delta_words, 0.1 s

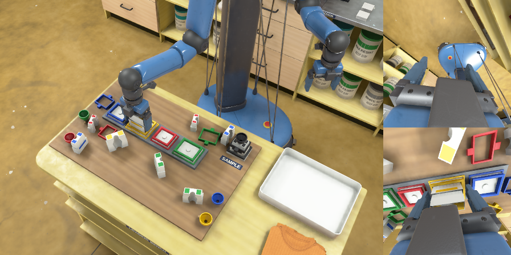R -204 1111 866, 0 100 0, -84 0 54, 88. L 498 1081 1014, 0 100 0, -100 0 -8, 94. Base. Camera 1188, 0 80 60, 100 0 0

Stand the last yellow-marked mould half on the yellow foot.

R up 3 B500500500
